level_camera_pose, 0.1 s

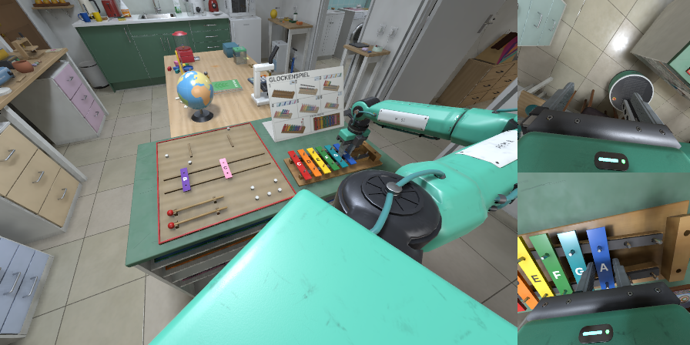R 378 528 587, 0 100 0, 95 0 30, 34. L -590 259 -132, 0 100 0, 69 0 72, 110. Base. Head -46 48. Camera 577, 0 75 67, 100 0 0
R594632397500600500595500530034 L352565217500600500569500572110 B500500500 E500500

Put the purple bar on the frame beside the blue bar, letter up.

R594627397500600500595500530042
